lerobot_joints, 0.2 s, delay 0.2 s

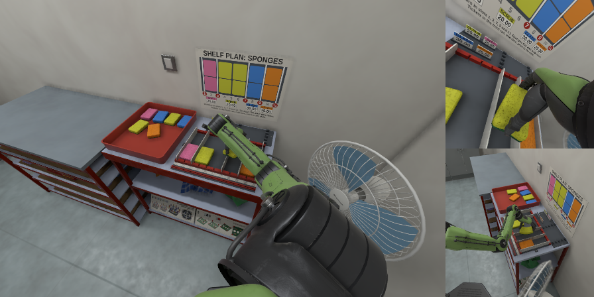R joints 20 41 78 -95 69, 467 -559 109, -11 -3 -99, 10 -100 2, 94, tips 16 -9 124, 21 99 126, 4 102 125, -12 99 121. Torso joints 814. Base. Head -49 46. Camera 102 -61 716, 46 -52 -72, -75 -66 0
{"j1.pos": 20.1, "j2.pos": 40.9, "j3.pos": 77.9, "j4.pos": -95.1, "j5.pos": 68.9, "grip.pos": 98, "thumb_x.pos": 15.7, "thumb_y.pos": -8.9, "thumb_z.pos": 124.1, "index_x.pos": 20.5, "index_y.pos": 99.2, "index_z.pos": 126.2, "middle_x.pos": 3.8, "middle_y.pos": 101.9, "middle_z.pos": 125.1, "ring_x.pos": -12.4, "ring_y.pos": 98.5, "ring_z.pos": 121.1, "t1.pos": 813.9, "forward.pos": 0.0, "left.pos": 0.0, "turn_left.pos": 0.0, "pan.pos": -48.7, "tilt.pos": 45.7}

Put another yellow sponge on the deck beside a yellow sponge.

{"j1.pos": 22.6, "j2.pos": 37.1, "j3.pos": 79.7, "j4.pos": -91.9, "j5.pos": 60.8, "grip.pos": 95, "thumb_x.pos": 15.5, "thumb_y.pos": -6.2, "thumb_z.pos": 124.9, "index_x.pos": 20.8, "index_y.pos": 102.2, "index_z.pos": 125.0, "middle_x.pos": 3.7, "middle_y.pos": 101.9, "middle_z.pos": 125.2, "ring_x.pos": -12.4, "ring_y.pos": 97.4, "ring_z.pos": 121.3, "t1.pos": 813.9, "forward.pos": -0.1, "left.pos": 0.0, "turn_left.pos": 0.0, "pan.pos": -48.7, "tilt.pos": 45.7}
